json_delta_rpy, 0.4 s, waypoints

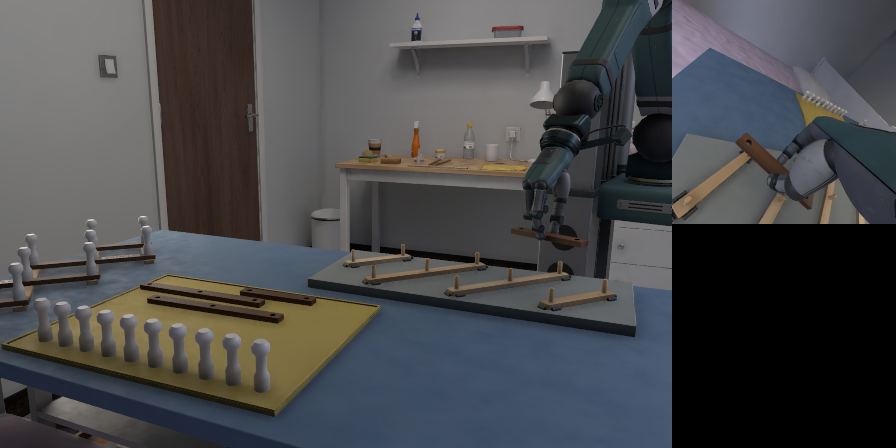R -18 -548 907, 10 -3 -99, -32 -95 -1, 7, tips 16 31 124, 15 63 125, 7 44 66. Base. Camera 255 -1490 1127, -59 78 -22, 80 60 -1

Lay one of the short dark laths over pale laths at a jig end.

{"arm": {"position": {"x": -0.2, "y": 0.0, "z": 0.0}, "rotation": {"roll": 0.0, "pitch": -0.1, "yaw": 0.0}, "grip": 0.00, "thumb": {"thumb_x": -0.4, "thumb_y": 3.9, "thumb_z": -0.8}, "index": {"index_x": 0.3, "index_y": -3.7, "index_z": -0.9}, "middle": {"middle_x": 0.0, "middle_y": 0.0, "middle_z": -0.1}}, "base": {"forward": 26.7, "left": -0.1, "turn_left": -0.5}}
